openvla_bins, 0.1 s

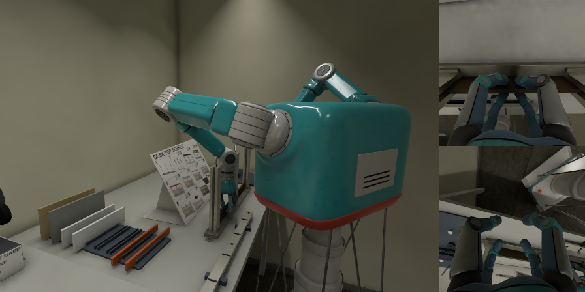R 303 118 1148, -3 98 20, -76 10 -64, 49, tips 0 -31 123, 32 0 123, 0 31 123, -31 0 123. L 25 252 947, -2 98 18, -41 -18 90, 20, tips 0 18 121, 17 0 122, 0 -16 121, -16 0 121. Base. Camera 477, 3 -98 -19

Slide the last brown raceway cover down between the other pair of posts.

128 128 128 128 128 128 100 128 128 128 128 128 128 128 128 128 128 128 128 128 128 128 128 128 128 55 128 133 129 132 128 129 128 123 129 123 128 129 128 128 128
